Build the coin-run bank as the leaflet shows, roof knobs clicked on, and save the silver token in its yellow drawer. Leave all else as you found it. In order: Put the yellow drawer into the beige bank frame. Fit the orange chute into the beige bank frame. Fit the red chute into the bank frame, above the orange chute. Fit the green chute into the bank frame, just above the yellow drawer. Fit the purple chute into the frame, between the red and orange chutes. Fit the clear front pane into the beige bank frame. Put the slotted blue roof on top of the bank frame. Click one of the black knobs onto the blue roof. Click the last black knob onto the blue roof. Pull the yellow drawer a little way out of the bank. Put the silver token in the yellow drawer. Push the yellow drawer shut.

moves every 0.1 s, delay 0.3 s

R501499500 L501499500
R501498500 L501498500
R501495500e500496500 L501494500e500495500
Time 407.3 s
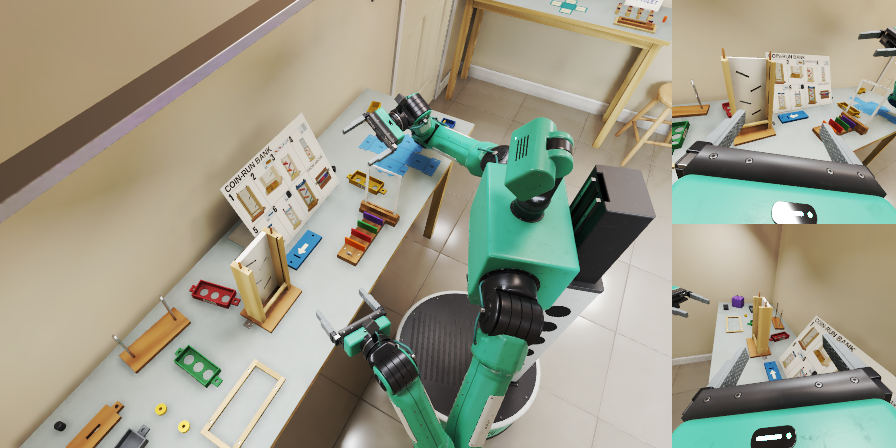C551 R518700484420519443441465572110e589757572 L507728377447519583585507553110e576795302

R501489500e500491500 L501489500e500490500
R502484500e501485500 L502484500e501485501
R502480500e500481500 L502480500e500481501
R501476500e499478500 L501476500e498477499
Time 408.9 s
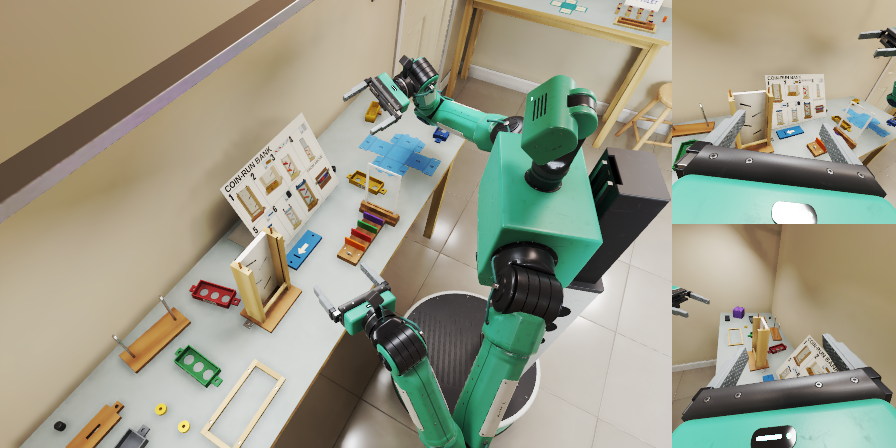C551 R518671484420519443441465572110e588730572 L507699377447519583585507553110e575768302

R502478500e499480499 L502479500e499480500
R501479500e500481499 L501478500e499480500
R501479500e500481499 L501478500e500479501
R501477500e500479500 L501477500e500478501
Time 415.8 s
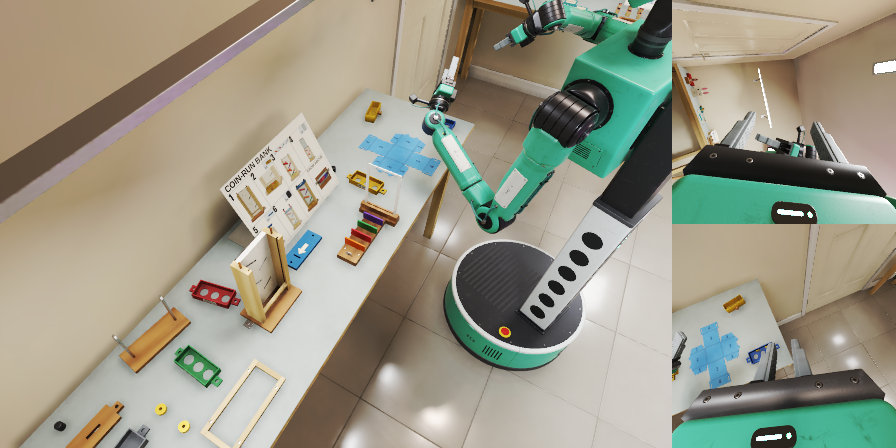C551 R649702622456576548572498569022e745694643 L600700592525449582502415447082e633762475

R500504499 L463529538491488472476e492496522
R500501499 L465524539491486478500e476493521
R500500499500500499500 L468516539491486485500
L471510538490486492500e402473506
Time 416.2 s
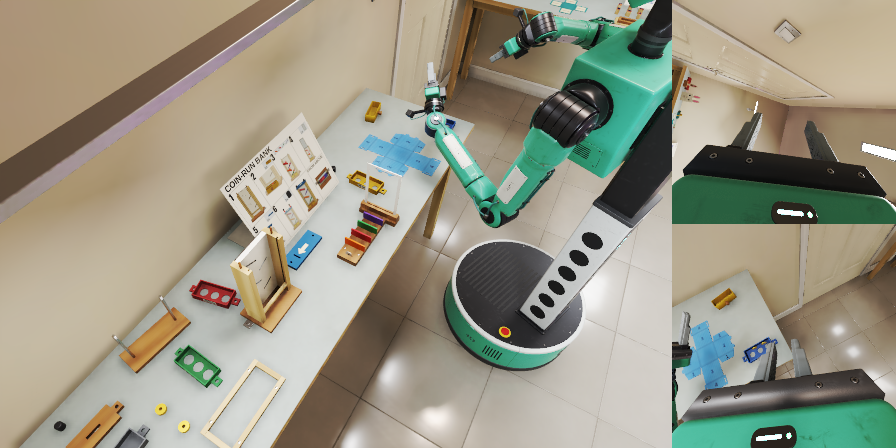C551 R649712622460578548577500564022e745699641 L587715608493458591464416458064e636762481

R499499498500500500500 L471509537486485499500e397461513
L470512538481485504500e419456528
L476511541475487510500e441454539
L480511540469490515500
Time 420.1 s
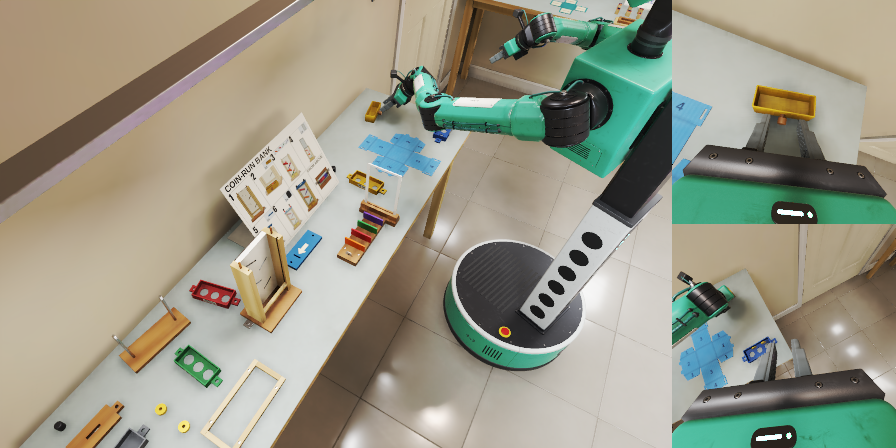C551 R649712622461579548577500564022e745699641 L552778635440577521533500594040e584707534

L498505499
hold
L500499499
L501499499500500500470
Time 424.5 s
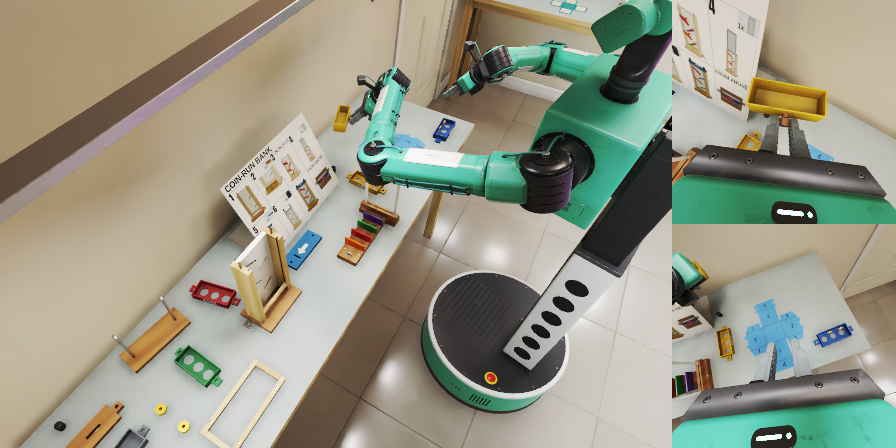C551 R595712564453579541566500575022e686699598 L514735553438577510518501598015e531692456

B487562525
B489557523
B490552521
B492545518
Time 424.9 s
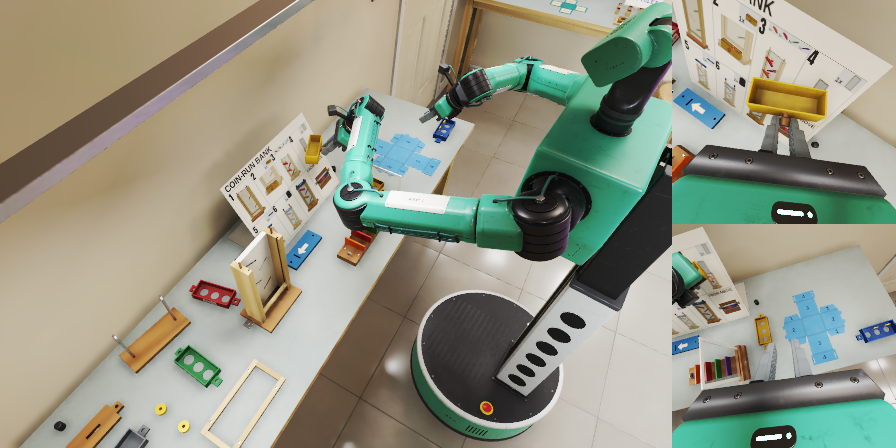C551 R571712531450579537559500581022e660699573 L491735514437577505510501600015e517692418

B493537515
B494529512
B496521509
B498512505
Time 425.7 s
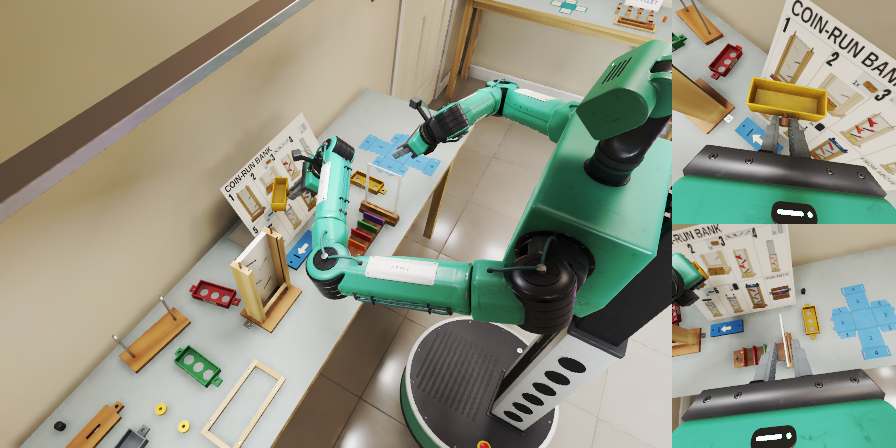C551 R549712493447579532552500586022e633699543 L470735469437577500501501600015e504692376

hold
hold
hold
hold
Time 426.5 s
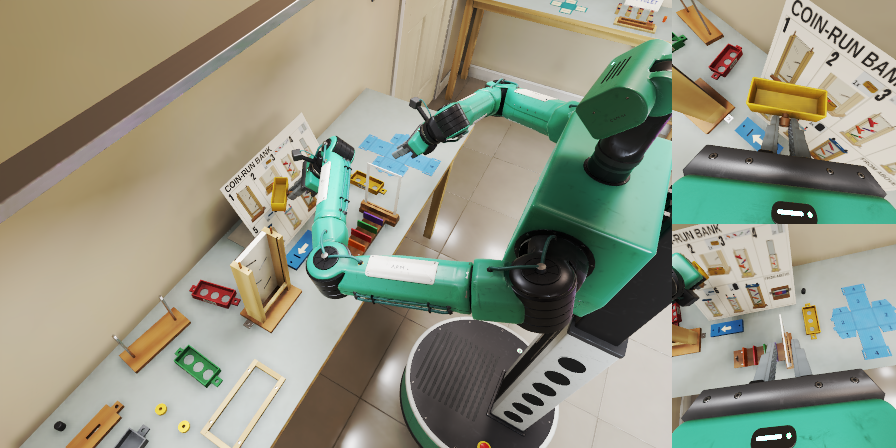C551 R549712493447579532552500586022e633699543 L471735469437577500501501600015e504692376

L524517453500507500500
L521518452500506500500
L519519452500506500500
L517520452500506500500
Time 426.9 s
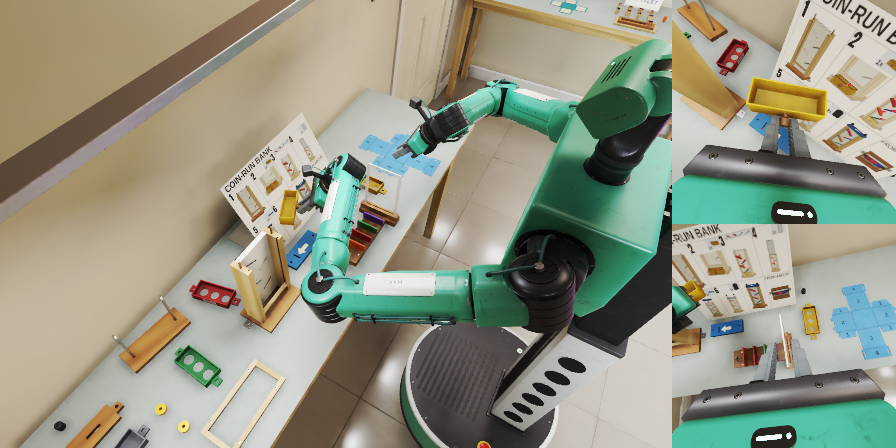C551 R549712493447579532552500586022e633699543 L479739456436577505509501600015e502696361

L514521451500507500500
L512521451500507500500
L510523451499506500500
L508523452500506500500
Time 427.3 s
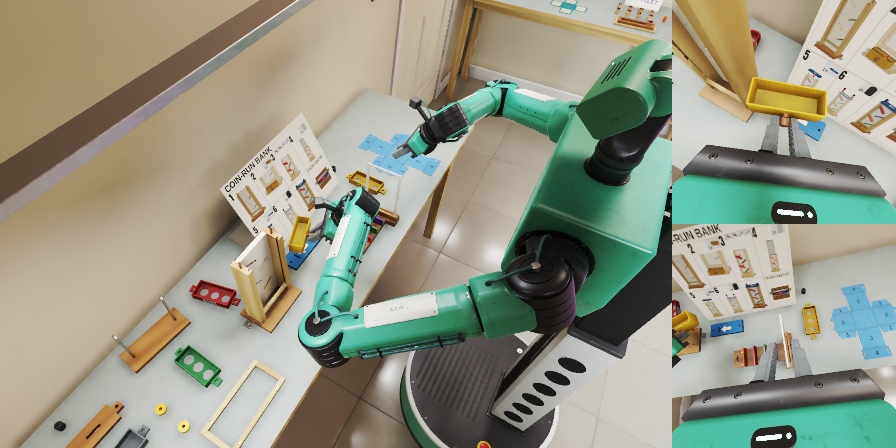C551 R549712493447579532552500586022e633699543 L487747436437577511518500598015e502699339

L504525453500507500500
L501527453500508500500
L495529456500509500500
L488530461500509500500
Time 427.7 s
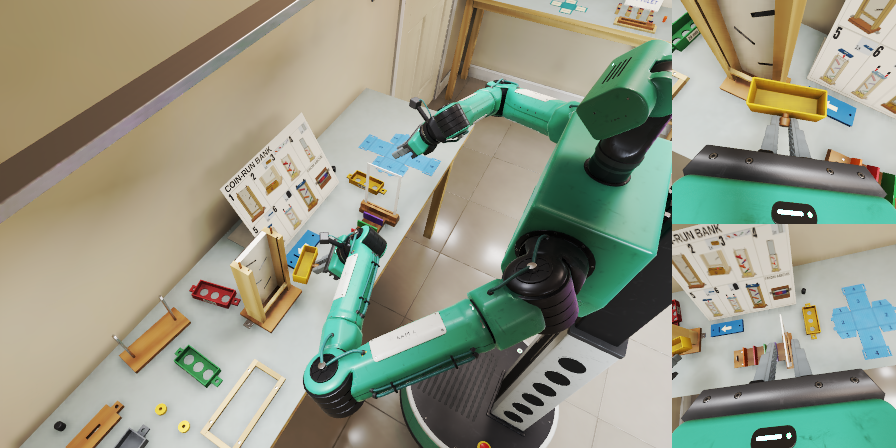C551 R549712493447579532552500586022e633699543 L491757416438577517528500596015e507699316

L477531472500510500500
L470530485500510500500
L473521497500508500500
L481512504500505500500
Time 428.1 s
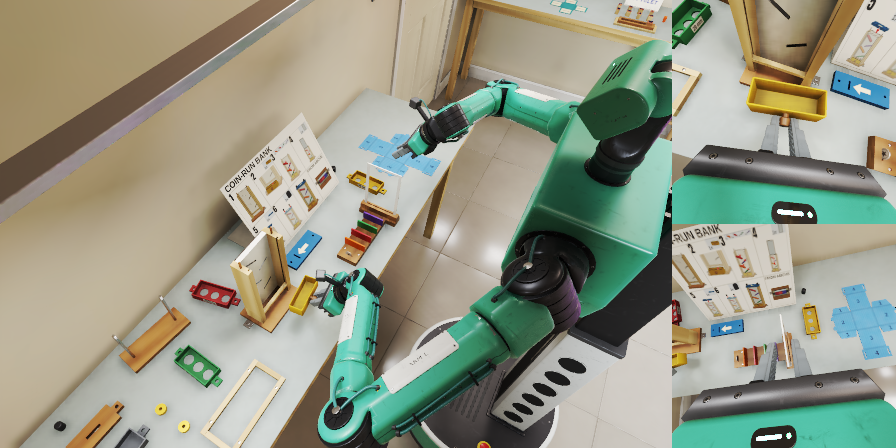C551 R549712493447579532552500586022e633699543 L489769397441577525539500592015e514695297

L489504505500503500500
L494501503
L498499502
L499499501
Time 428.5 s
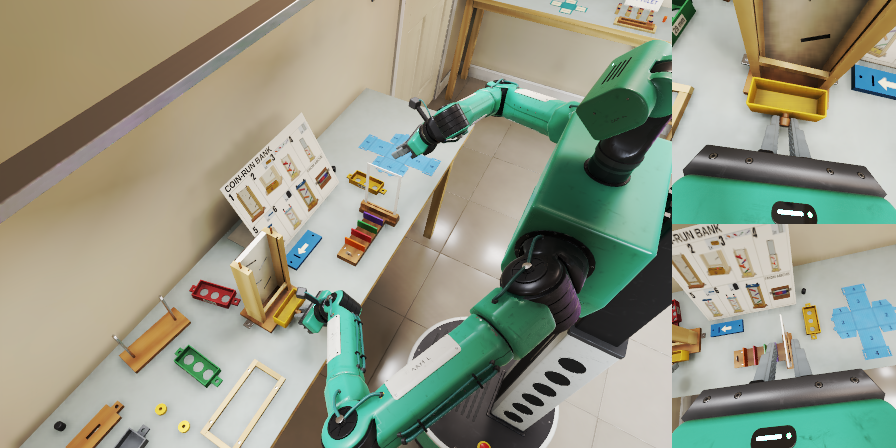C551 R549712493447579532552500585022e633699543 L478779394445577532550500587015e516694294

L500499501
hold
hold
hold
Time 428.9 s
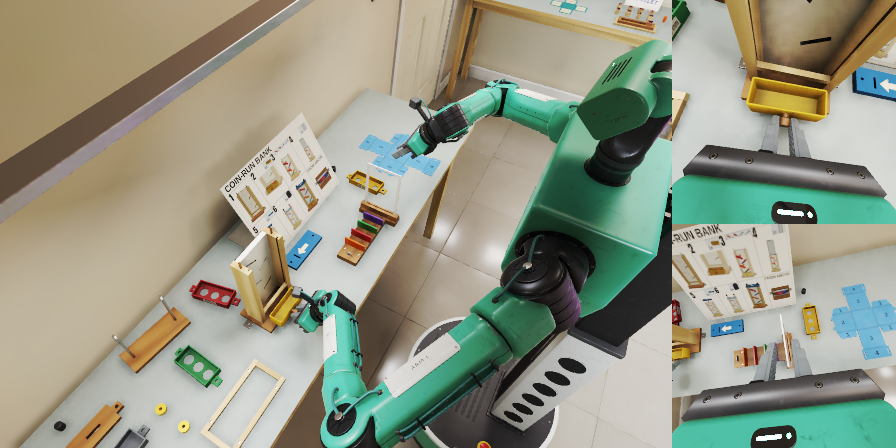C551 R549712493447579532552500586022e633699543 L476780395445577532551500586015e515694295

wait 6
L500502501500501500500
L498505503
L496505504
L495503505
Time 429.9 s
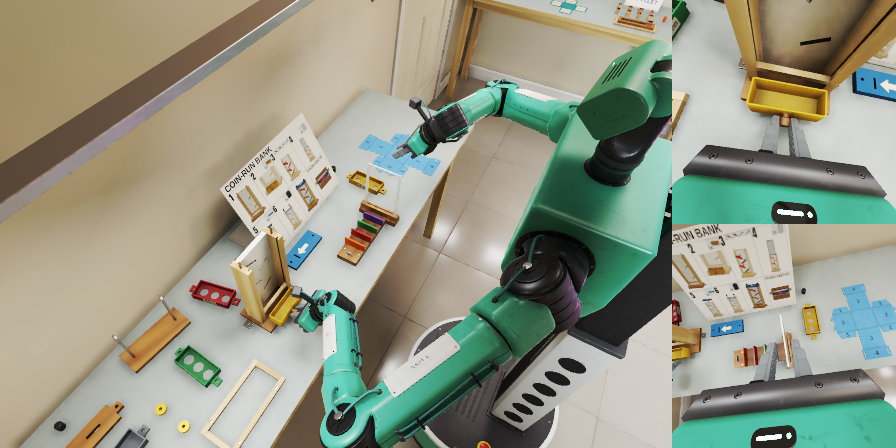C551 R549712493447579532552500586022e633699543 L476780396445577533551500586015e515694296

L496500503
hold
hold
hold
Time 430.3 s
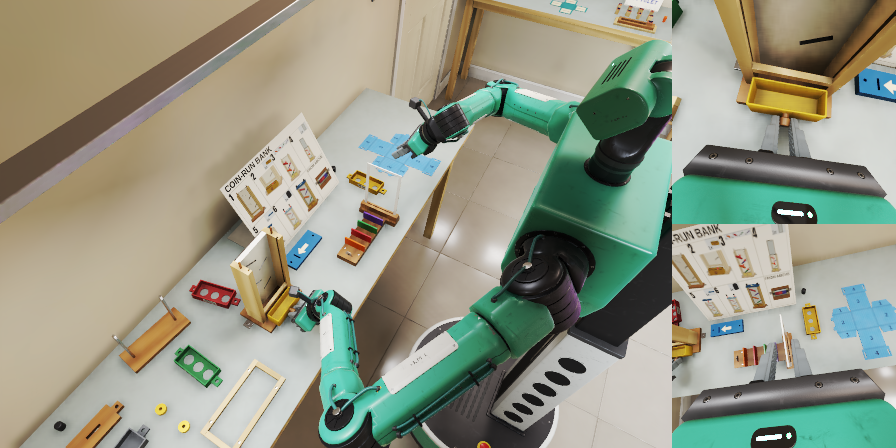C551 R549712493447579532552500586022e633699543 L474782397445577533552500586015e514695297

hold
hold
L502500500
Le497498504
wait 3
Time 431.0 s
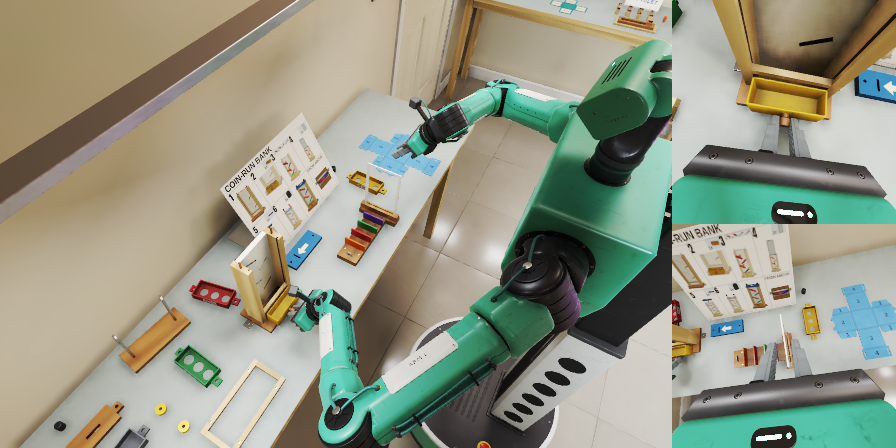C551 R549712493447579532552500586022e633699543 L474782397445577533551500586015e514695298

L500498501
L500498501499500500500
hold
hold
hold
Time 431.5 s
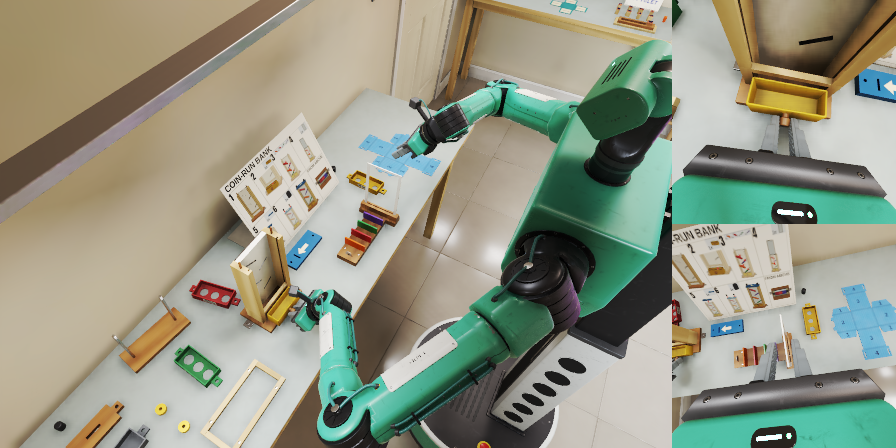C551 R549712493447579532552500586022e633699543 L474782397445577533551500586015e513695298

L500498500
L500498499
hold
hold
hold
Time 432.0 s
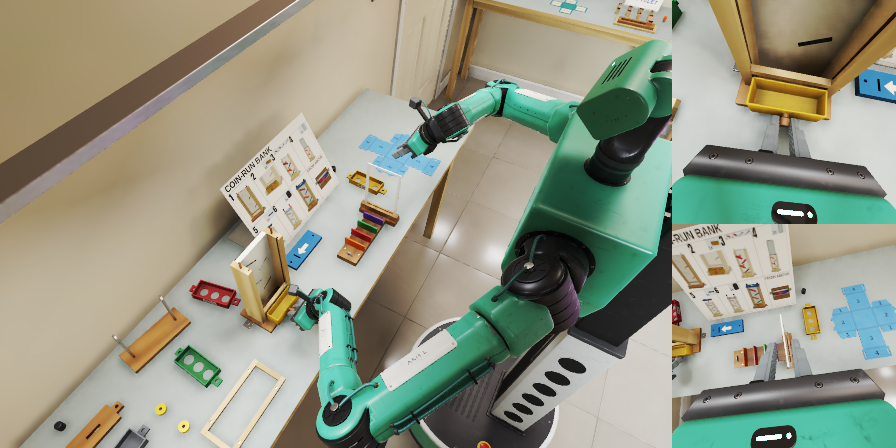C551 R549712493447579532552500586022e633699543 L473782398445577532551501586015e513694299

L500499501
L498499502
L496499503
L495499503
L496499503
L496499503501500501500
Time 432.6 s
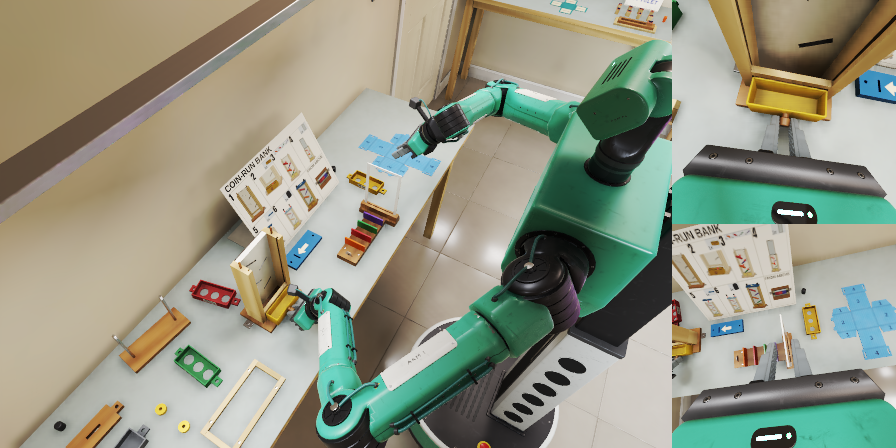C551 R549712493447579532552500586022e633699543 L473782398445577532551501586015e513694299

L496499503
L496499503
L496498503
L496499503
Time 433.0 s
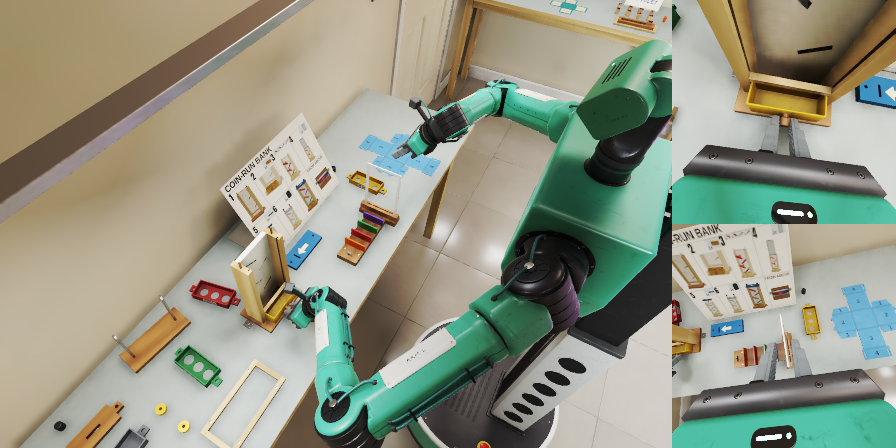C551 R549712493447579532552500586022e633699543 L470782399445577532551501586015e512695300

L497499504
L496499503
L496498503
L496498503
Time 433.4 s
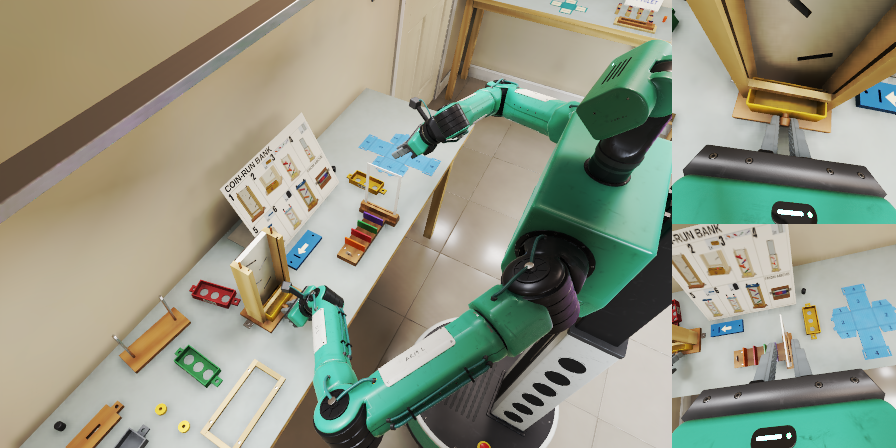C551 R549712493447579532552500586022e633699543 L468782400445577533551500586015e512695302

L496499503
L496499503
L496499503
L496498503
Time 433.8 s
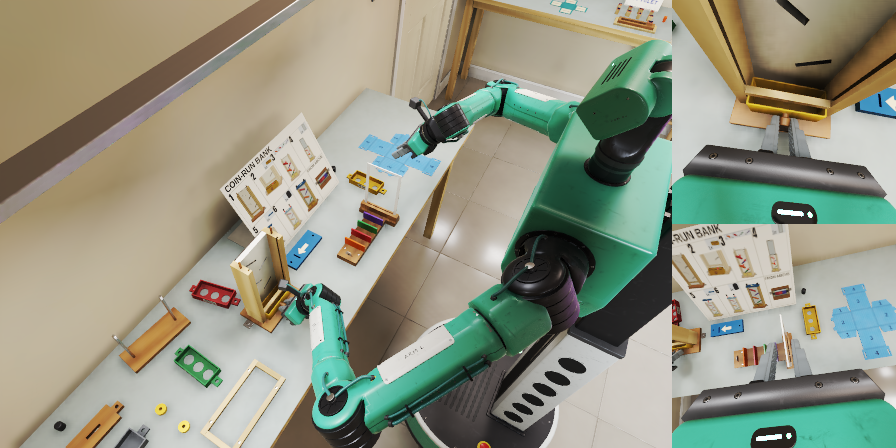C551 R549712493447579532552500586022e633699543 L466782402445577533551500586015e511695303

hold
L501499500
hold
hold
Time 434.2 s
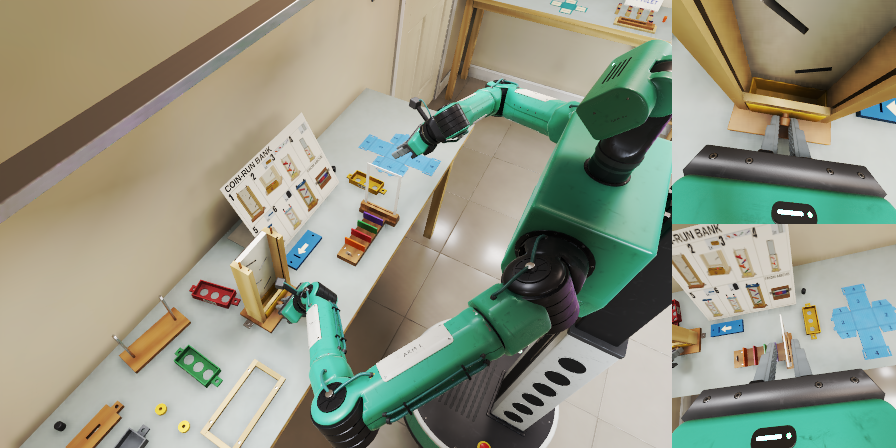C551 R549712493447579532552500586022e633699543 L464782403445577533551500586015e510695305

hold
hold
hold
L501499500500500500513
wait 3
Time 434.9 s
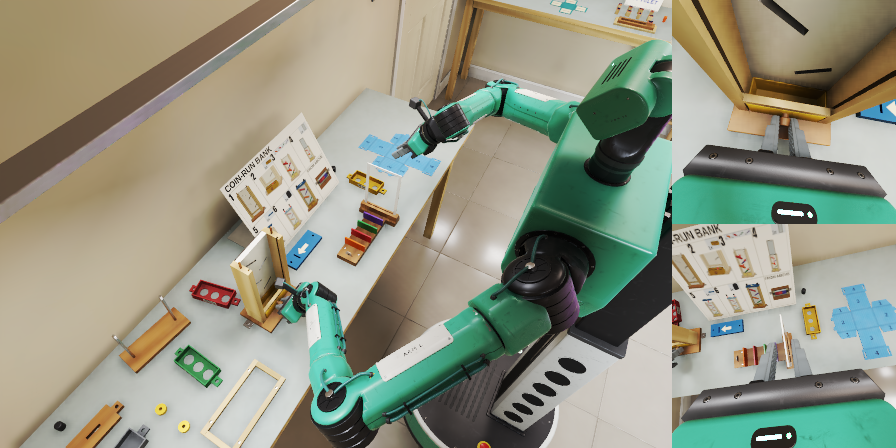C551 R549712493447579532552500586022e633699543 L464782403445577533551500586015e510695305

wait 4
L501499499500500500505
L506493496
L514485492
L524478496
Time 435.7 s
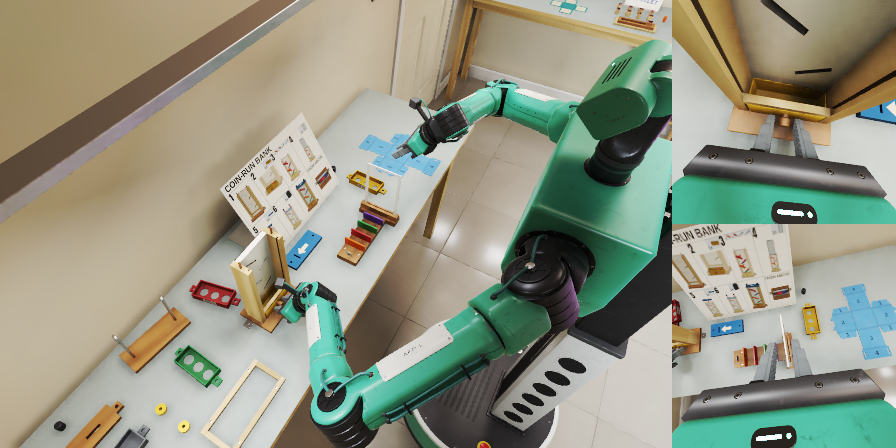C551 R549712493447579532552500586022e633699543 L464782403445577533551500586028e510695305

L532474504499500499500
L536474516
L537476526499500499496
L538480534499500499500
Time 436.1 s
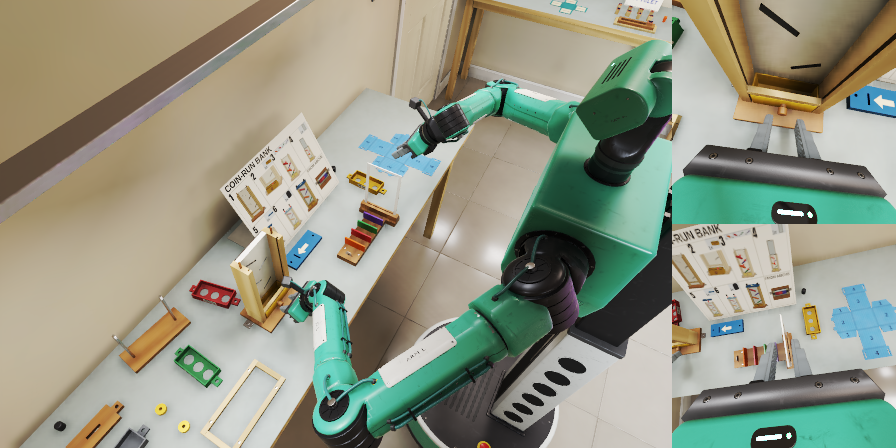C551 R549712493447579532552500586022e633699543 L471776402445577533552500586033e512693301

L537482538499500499497
L536485540
L535487542499500499497
L534490543e490513548
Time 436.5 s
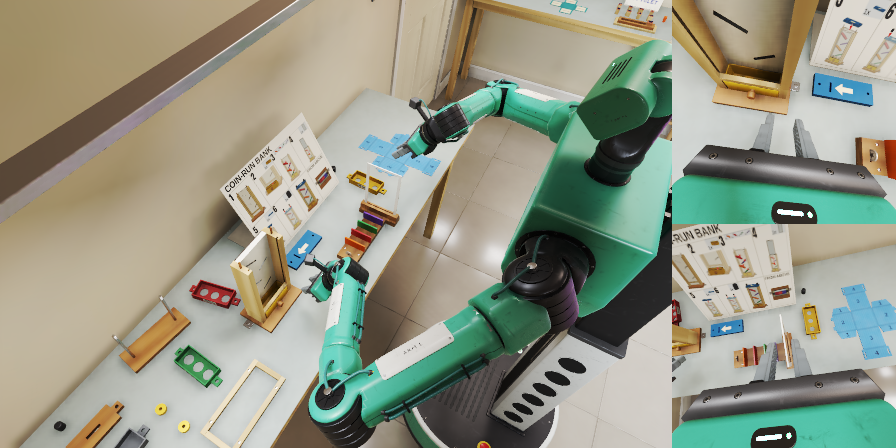C551 R549712493447579532552500585022e633699543 L486767413446578532552501586026e509694305

L533492543e492512551
L532495543500500499500
L532498544499500499500
L531503544499500499500
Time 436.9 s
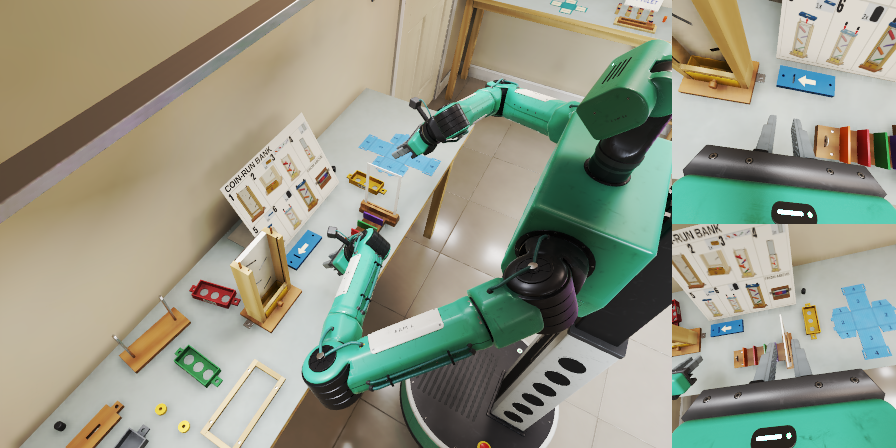C551 R549712493447579532552500585022e633699543 L501762430447579531552501586023e505699323

L530509542
L523513532500500499500
L514514519500500499500
L506511508500500499500
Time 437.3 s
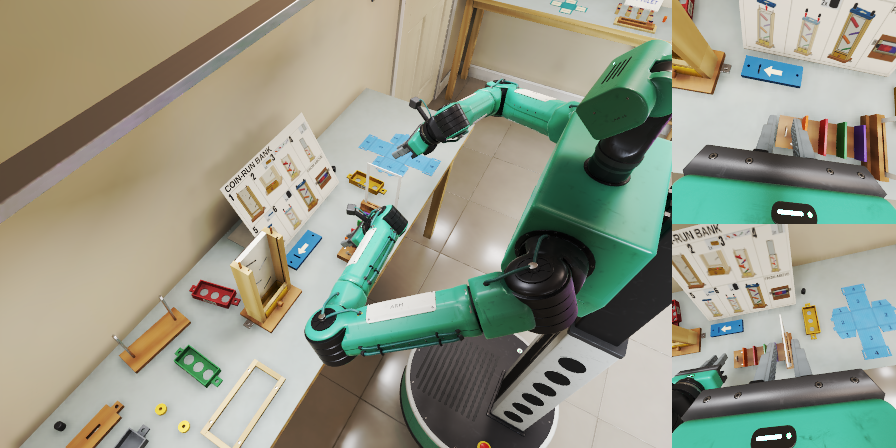C551 R549712493447579532552500585022e633699543 L514762449448580530552501586023e505705345

L503508503
L502504501
hold
hold
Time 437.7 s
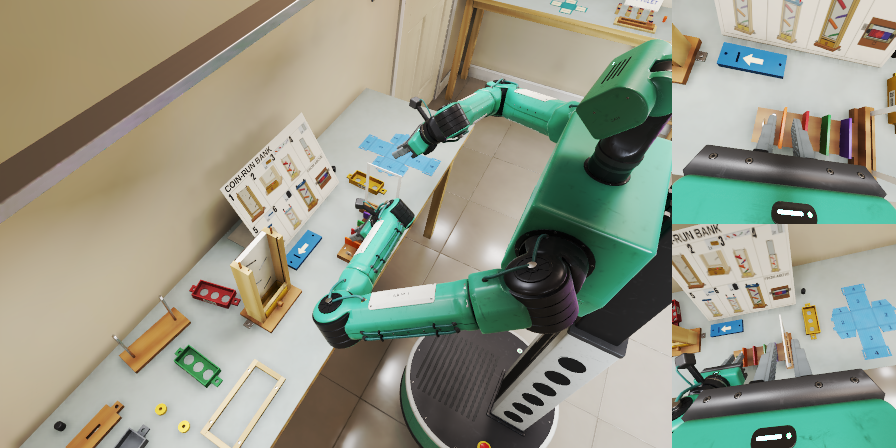C551 R549712493447579532552500586022e633699543 L519768457449581529551501586023e508710357

L500499500
hold
hold
hold
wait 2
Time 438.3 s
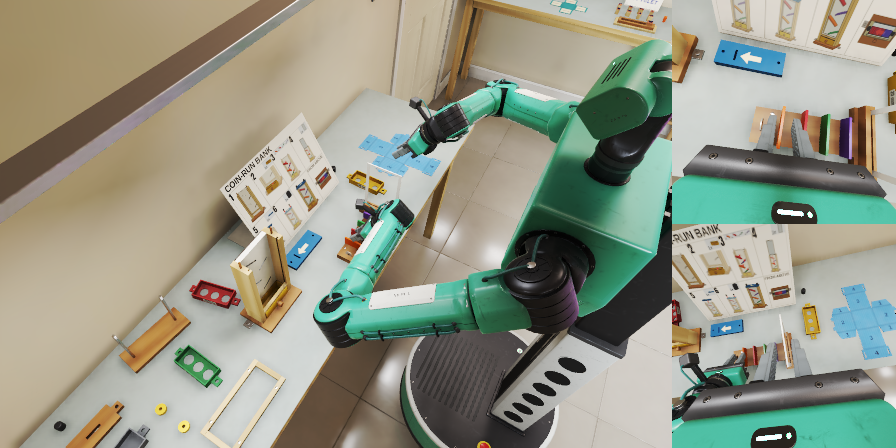C551 R549712493447579532552500585022e633699543 L519768457450581529551501586023e508711358

L500499498
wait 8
L499508500500501499500
L498516500
L498520500
L499519500
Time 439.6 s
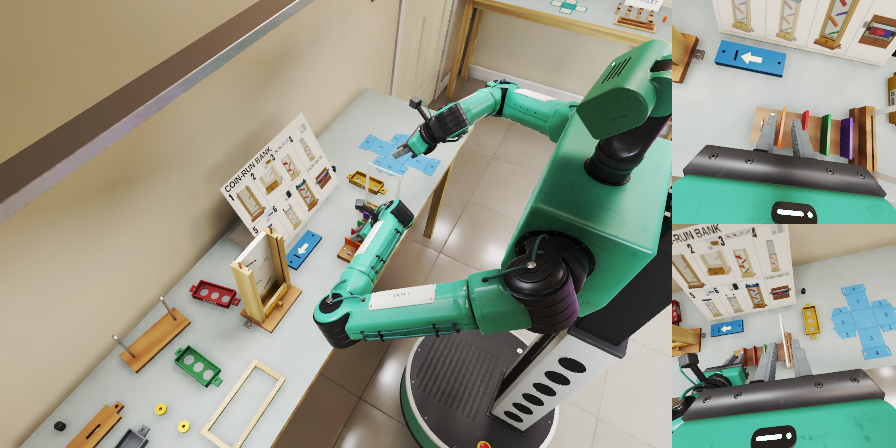C551 R549712493447579532552500586022e633699543 L519768457450581529551501586023e508711357

L500517500
L501513499
L501507499
hold
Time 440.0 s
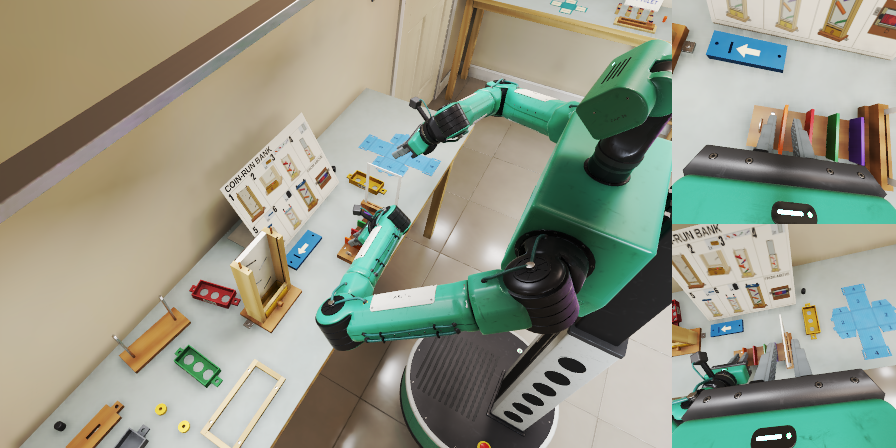C551 R549712493447579532552500586022e633699543 L518776458451582530552501585023e510714357

hold
L501499499500500500477
hold
hold
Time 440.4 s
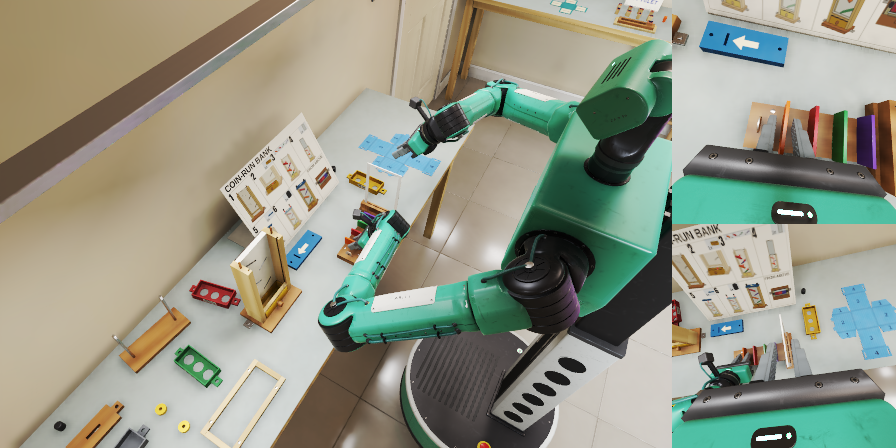C551 R549712493447579532552500586022e633699543 L518780458451582530552501585023e511715357

hold
hold
hold
L500491500
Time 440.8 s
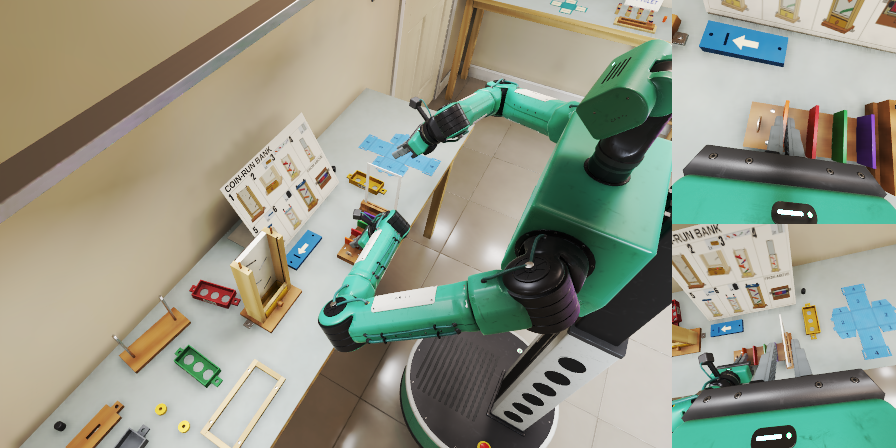C551 R549712493447579532552500586022e633699543 L518780458451582530552501585004e511715357

L500481499
L499472498499503502500
L496469495497508505500
L490472486494518511500
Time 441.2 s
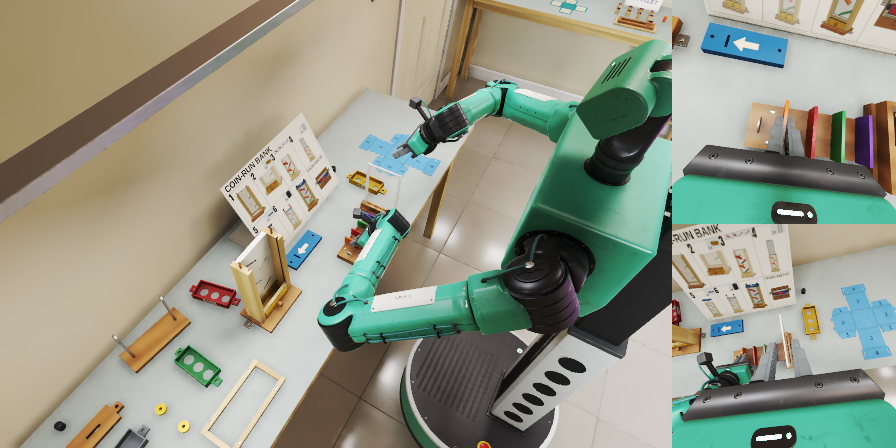C551 R549712493447579532552500586022e633699543 L518778458451582530552501585004e510715357

L483477476492528517500
L478482466490533521500
L474484460489532522500
L473487457490530521500
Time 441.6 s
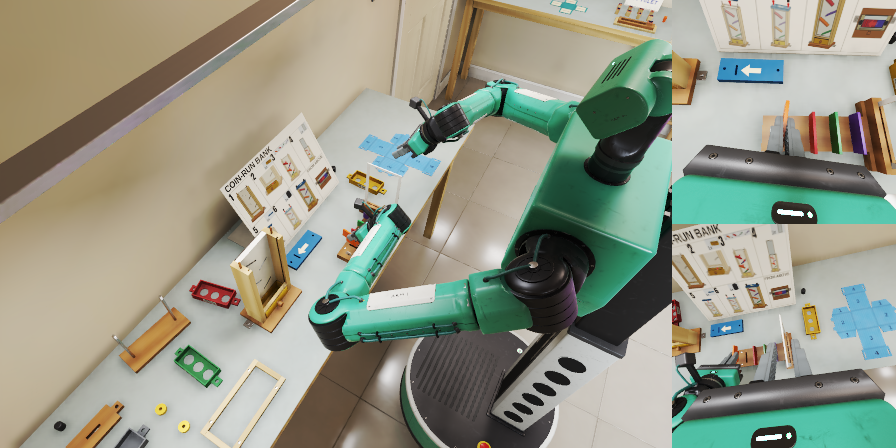C551 R549712494447579532552500586022e633699543 L515766454447578535566512574004e506707354

L473489457491527521500
L473491456491525521500
L473492457491524521500
L471493457492524522500
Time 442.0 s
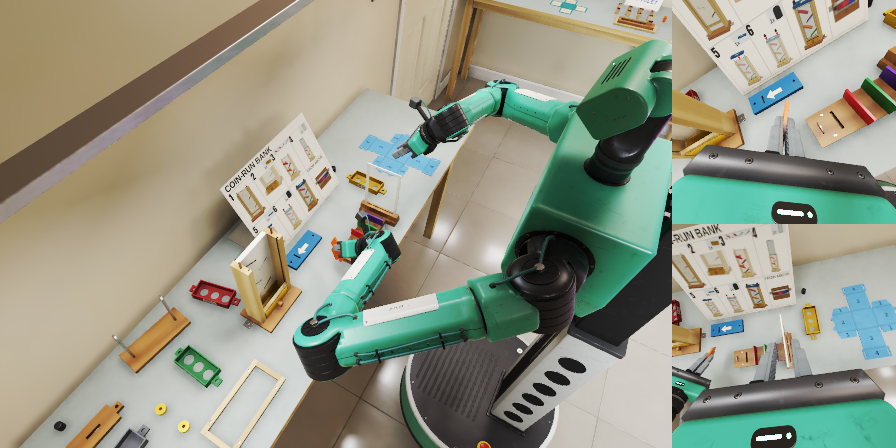C551 R549712493447579532552500586022e633699543 L504760438444566550583544534004e500692334

L471494458492523523500e516478451
L470495458492523525500
L470496460492523526500
L471498464493522527500
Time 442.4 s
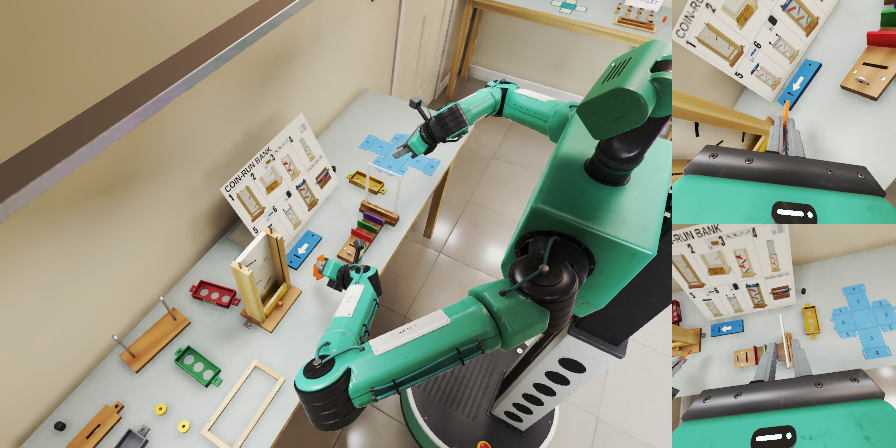C551 R549712493447579532552500586022e633699543 L491757420445555563570571499004e504681310

L472498469494522528500e524508467
L475499477494520528500e521516476
L478500483495518528500e514515486
L483500491496515525500e505511497
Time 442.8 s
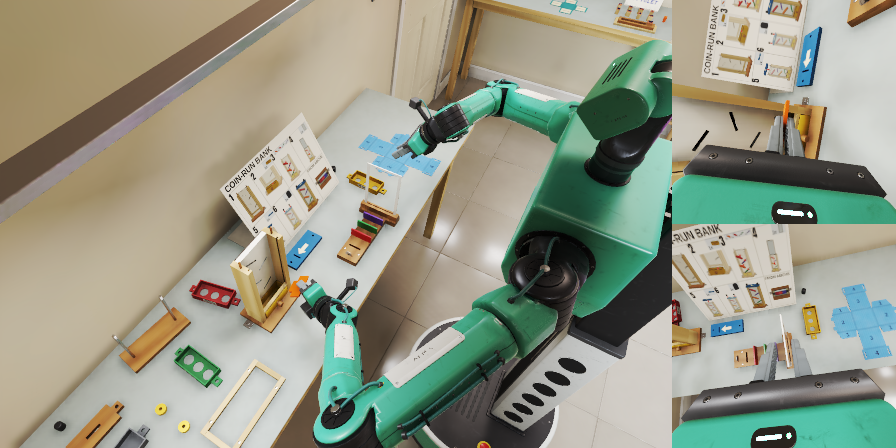C551 R549712493447579532552500586022e633699543 L478756404449541575533590473004e513676291

L489500498497511519500
L494499502498507513500
L497499503499504508500
L499498502500503504500
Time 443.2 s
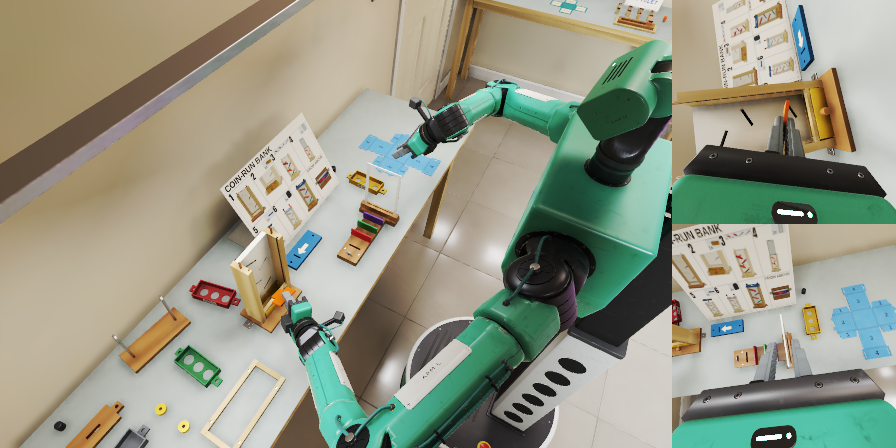C551 R549712493447579532552500586022e633699543 L469757397456529585491593464004e519681284

hold
L501498500500500501500
L501499500
hold
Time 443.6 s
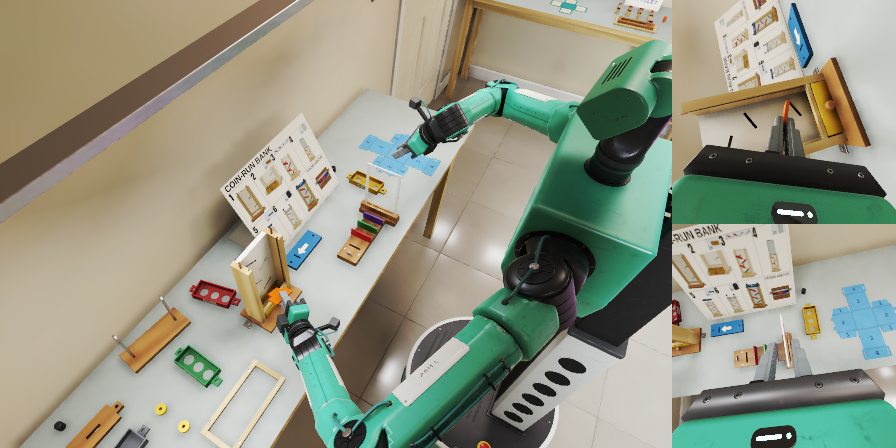C551 R549712493447579532552500586022e633699543 L468757398458525587479591464004e518682285

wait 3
L502498501
hold
L502499501
hold
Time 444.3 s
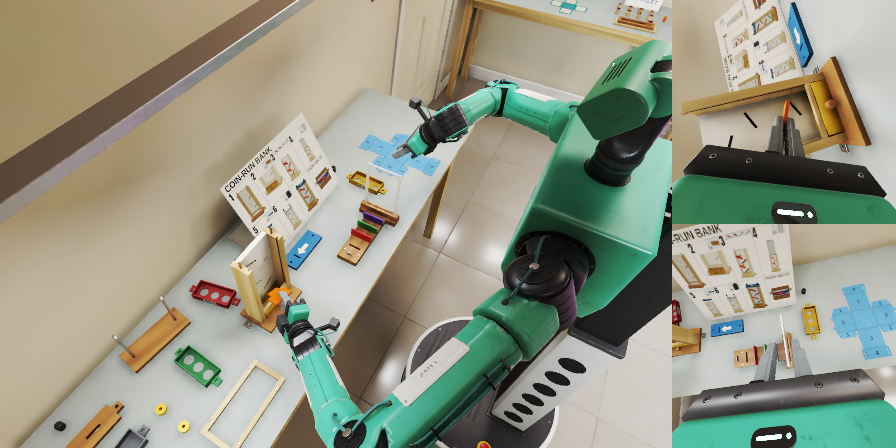C551 R549712493447579532552500586022e633699543 L467757398458525587479591464004e518682285

hold
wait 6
L494497504
L487497507500500501500
L485497508
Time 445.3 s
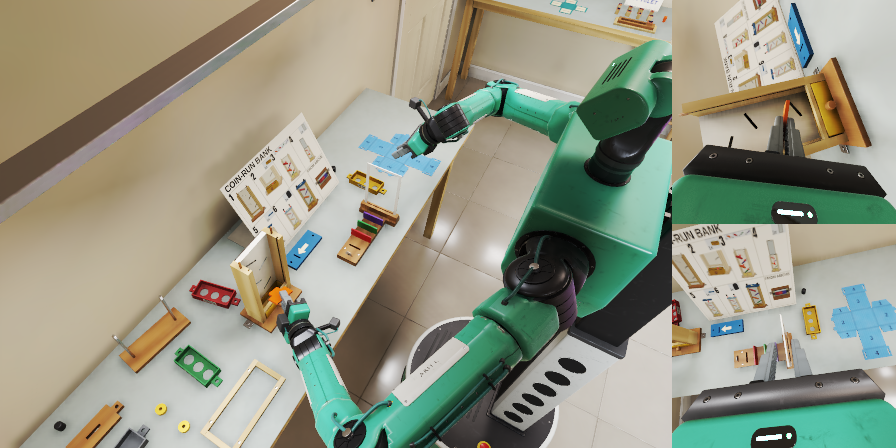C551 R549712493447579532552500586022e633699543 L468757399458525587479591464004e518682285

L486498507
L488497506
L490497505
L492498505
